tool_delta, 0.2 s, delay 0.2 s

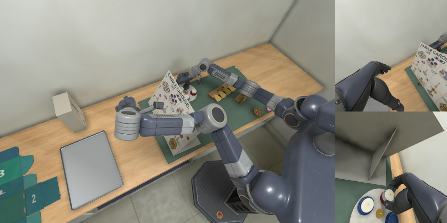R 131 899 722, 0 100 0, -100 0 1, 29, tips 14 25 124, 24 69 125, 6 69 125, -10 42 56, -22 42 51. L -101 594 341, 14 97 18, 45 10 -89, 96, tips 15 12 123, 21 -106 124, 4 -106 125, -13 -107 122, -28 -104 102. Base. Camera 981, 3 86 51, 100 -4 0

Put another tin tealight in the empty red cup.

R482510517500499500485t501511498i499493498m500496499r500500500l500500500 L500500500 B500500500
